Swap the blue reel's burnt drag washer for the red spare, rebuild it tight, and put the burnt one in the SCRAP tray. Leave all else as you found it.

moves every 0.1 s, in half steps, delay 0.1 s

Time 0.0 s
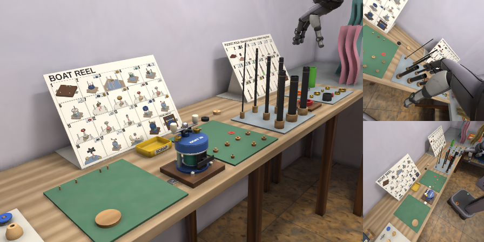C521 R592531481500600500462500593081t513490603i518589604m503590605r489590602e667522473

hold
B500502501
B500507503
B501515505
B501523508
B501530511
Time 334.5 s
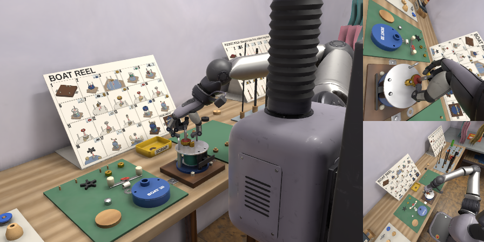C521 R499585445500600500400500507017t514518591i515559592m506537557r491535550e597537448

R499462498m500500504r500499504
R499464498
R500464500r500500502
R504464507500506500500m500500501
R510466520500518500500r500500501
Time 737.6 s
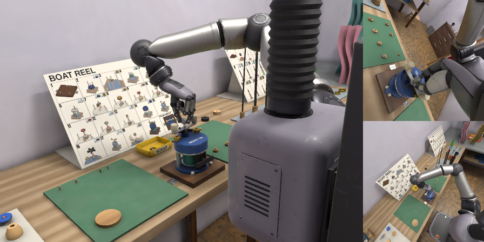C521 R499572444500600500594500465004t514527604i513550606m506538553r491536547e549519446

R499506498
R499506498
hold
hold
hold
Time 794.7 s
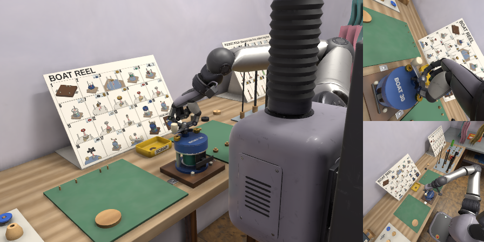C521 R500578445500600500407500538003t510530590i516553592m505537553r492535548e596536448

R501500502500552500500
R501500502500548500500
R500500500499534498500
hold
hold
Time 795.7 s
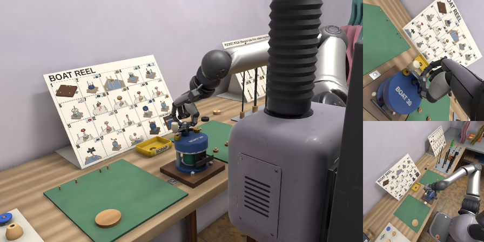C521 R499578445500600501425499567003t509530590i516552592m505538553r492537546e591528447

R501500502499490498500
R500502500499480498500
R500502500497472499500
R500502500497470499500
R500502500499470498500
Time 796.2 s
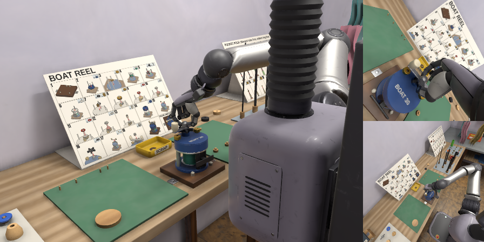C521 R500578445500600500418500558003t512530590i516553592m505538553r492537546e593530447

R498500501500472500500
R498500501500480500500t509528474i508469471
hold
hold
hold
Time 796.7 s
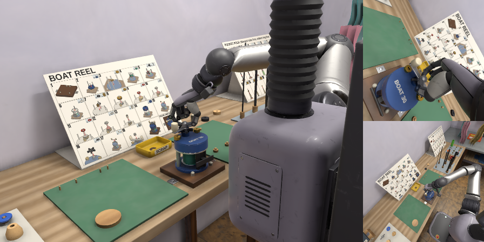C521 R500578445500600500410500544003t515529590i516553592m505538553r492537546e595533447

hold
Rt504517489i503481489
Rt499500500i500499500
Rt500499500i500502500
Rt500497500i500504500
R499500498t500496500i499505500
Rt499491501i499506500m500499502r500499502
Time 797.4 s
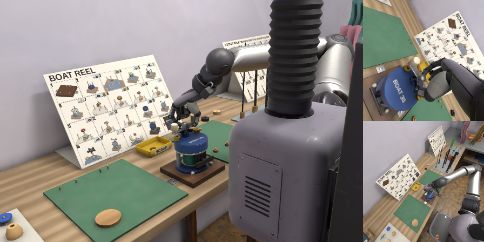C521 R500578445500600500410500544007t515527591i516555592m505538553r492537546e595534447

Rt499493500i499503500m500499506r500499504
Rt499496500m500498506r500499504
Rm500499506r500499505
Rm500500504r500499504
Rm500501503r500499504
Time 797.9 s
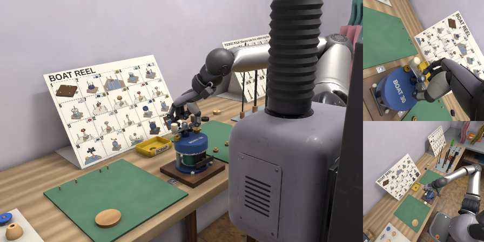C521 R500578445500600500410500544015t514520591i515559592m505536560r492535552e595533447

Rr500499503
hold
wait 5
R499484498t499495500i499505500
R499468498
R499456498
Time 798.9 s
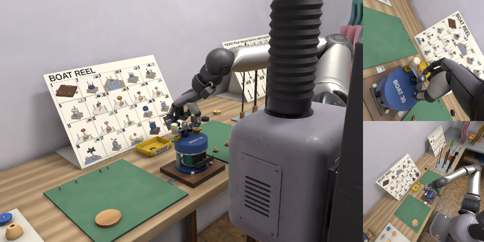C521 R500578445500600500410500544016t514519591i514559592m505537562r492534555e595533447

R499454498
R499454498e499492498
R499450498
R502442495
R508428489
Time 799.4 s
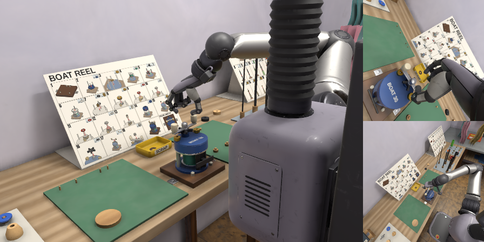C521 R500568445500600500410500544022t513515591i514564592m505537562r492534555e595531446

R520418477e504490491
R529414465e507502496
R545414451e512508496
R553418444e513506495
R541442457e509504495
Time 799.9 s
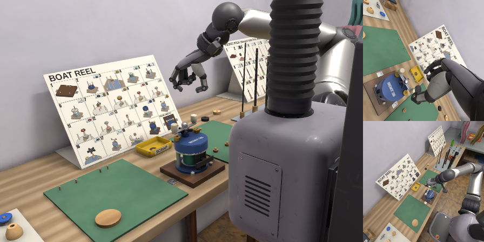C521 R505551440500600500410500544023t513515591i514564592m505537562r492534555e596529445

R521470476
hold
hold
hold
hold
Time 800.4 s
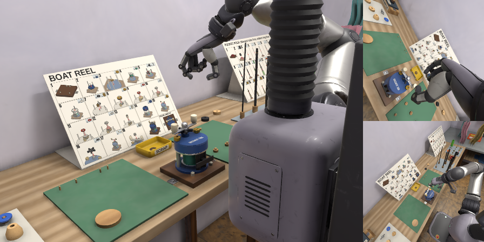C521 R510544434500600500410500544023t513515591i514564592m505537562r492534555e597530444

hold
hold
hold
hold
hold
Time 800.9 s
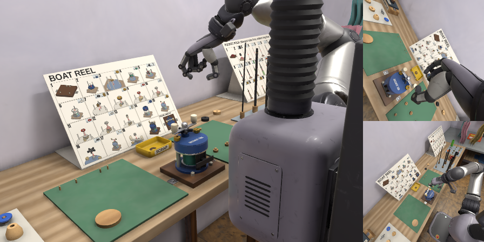C521 R510544434500600500410500544023t513515591i514564592m505537562r492534555e597530444

hold
hold
hold
hold
hold
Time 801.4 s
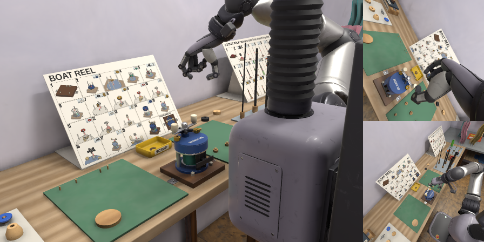C521 R510544434500600500410500544023t513515591i514564592m505537562r492534555e597530444

done
